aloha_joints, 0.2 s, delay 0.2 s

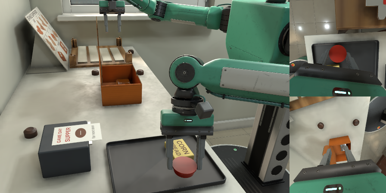R joints 91 43 -67 81 -78 100 -45, 667 -245 216, 2 33 -94, -100 6 0, 44. L joints 90 64 -91 98 -106 95 -70, 598 470 45, 6 29 -96, 97 -23 -1, 56. Torso joints 512. Base. Camera 798 869 421, -22 -87 -43, -97 24 2
[1.575, 1.118, -1.587, 1.713, -1.850, 1.664, -1.222, 0.50, 1.596, 0.744, -1.173, 1.411, -1.367, 1.744, -0.777, 0.40, 0.512, 0.000, 0.000, 0.000]

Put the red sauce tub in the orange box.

[1.671, 1.069, -1.545, 1.784, -1.798, 1.686, -1.552, 0.49, 1.596, 0.744, -1.177, 1.409, -1.367, 1.740, -0.780, 0.40, 0.513, 0.000, 0.000, 0.000]
